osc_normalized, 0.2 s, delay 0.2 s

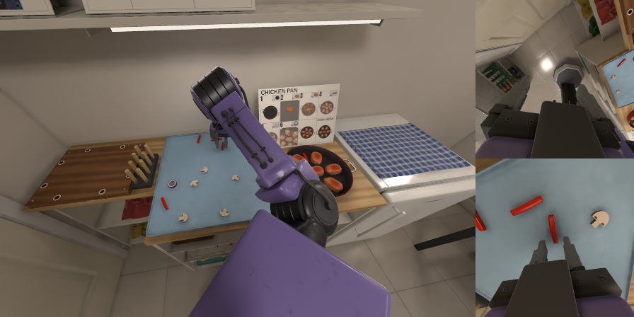R 512 -502 38, 0 0 -100, -81 -59 0, 35. L 492 320 405, 0 0 -100, 0 -100 0, 94. Base. Head -54 49. Camera 96 -63 612, 39 -54 -75, -81 -58 0

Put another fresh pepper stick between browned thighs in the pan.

[0.003, -0.003, -0.025, 0.000, 0.000, 0.000, 0.27, 0.000, 0.000, 0.000, 0.000, 0.000, 0.000, -1.00, 0.000, 0.000, 0.000, 0.000, 0.000]
